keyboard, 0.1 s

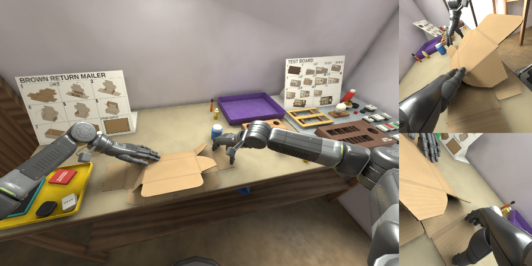R 112 525 419, 0 100 1, -65 -1 76, 86, tips 13 -3 124, 21 98 126, 4 99 124, -12 99 122, -28 98 106. L -253 528 342, 9 98 -18, -92 2 -38, 29, tips 55 -104 75, 28 -143 97, 4 -151 104, -18 -145 97, -39 -123 85. Base. Camera 541, 1 68 73, 100 -2 0

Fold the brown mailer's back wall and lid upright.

L> x15 index 0 1 1
